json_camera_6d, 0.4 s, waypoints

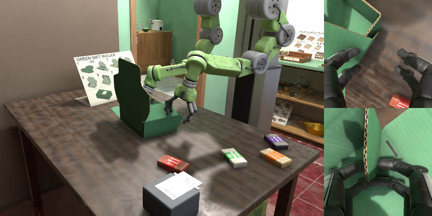R -140 51 1375, -43 89 16, 2 -17 99, 0, tips 18 -9 131, 18 6 130, -18 4 129, -18 -6 129. L 69 34 1176, -28 85 45, 85 43 -29, 68, tips 18 43 144, 18 -41 144, -18 -42 144, -18 42 144. Base. Camera 544, 2 -94 -35
{"right": {"position": [-0.140, 0.051, 1.375], "rotation": [-0.905, -0.422, -0.057, 0.017, -0.169, 0.985], "gripper": 0.000, "thumb": [0.018, -0.009, 0.131], "index": [0.018, 0.006, 0.130], "middle": [-0.018, 0.004, 0.129], "ring": [-0.018, -0.006, 0.129]}, "left": {"position": [0.069, 0.034, 1.176], "rotation": [0.439, -0.300, 0.847, 0.855, 0.429, -0.291], "gripper": 0.068, "thumb": [0.018, 0.043, 0.144], "index": [0.018, -0.041, 0.144], "middle": [-0.018, -0.042, 0.144], "ring": [-0.018, 0.042, 0.144]}, "base": [0.000, 0.000, 0.000]}

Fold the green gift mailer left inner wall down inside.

{"right": {"position": [-0.138, 0.062, 1.380], "rotation": [-0.902, -0.426, -0.064, 0.004, -0.156, 0.988], "gripper": 0.000, "thumb": [0.019, 0.009, 0.116], "index": [0.018, -0.020, 0.109], "middle": [-0.018, -0.019, 0.110], "ring": [-0.018, 0.019, 0.110]}, "left": {"position": [0.069, 0.027, 1.238], "rotation": [0.358, -0.320, 0.877, 0.846, 0.509, -0.159], "gripper": 0.069, "thumb": [0.018, 0.043, 0.144], "index": [0.018, -0.043, 0.144], "middle": [-0.018, -0.042, 0.144], "ring": [-0.018, 0.042, 0.144]}, "base": [0.000, 0.000, -0.001]}
